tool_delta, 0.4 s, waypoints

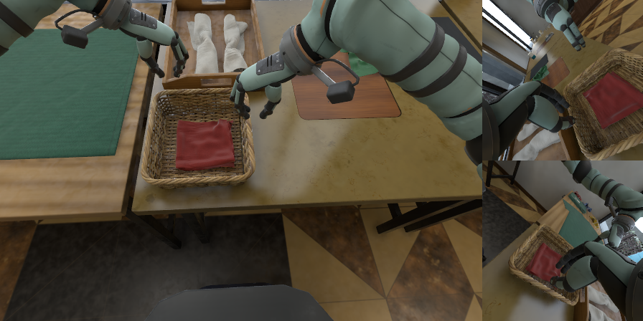R 30 321 273, 0 100 0, -99 0 12, 16, tips 13 25 104, 18 54 105, 3 54 105. L -135 321 375, 1 100 -1, -97 1 -22, 16, tips 13 -25 104, 18 -54 105, 3 -54 105. Base. Head -3 46. Camera 484, 2 87 48, 100 -2 0

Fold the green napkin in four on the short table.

R498496501499500500501t500500500i500500500m500499500 L500496500499500500501t500500500i500499500m501500500 B515430501
